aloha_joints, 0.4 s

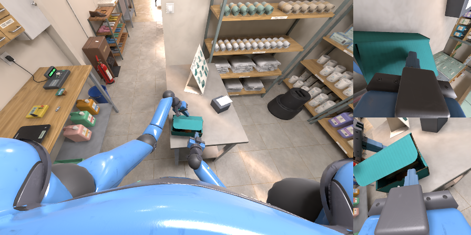R joints -40 -24 117 -53 -55 76, 434 -108 129, 88 -12 -46, -22 -96 -19, 0. L joints -15 30 67 34 -89 15, 593 -47 129, -2 -57 -82, -2 -82 58, 0. Torso joints 736. Base. Camera 99 4 849, 54 3 -84, 6 -100 0
[-0.253, 0.527, 1.177, 0.596, -1.554, 0.260, 0.00, -0.700, -0.414, 2.035, -0.924, -0.961, 1.333, 0.00, 0.736, 0.000, 0.000, 0.000]

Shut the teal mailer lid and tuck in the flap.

[-0.256, 0.514, 1.178, 0.595, -1.545, 0.257, 0.00, -0.455, -0.344, 2.191, -0.076, -1.024, 0.712, 0.00, 0.736, 0.000, 0.000, 0.000]
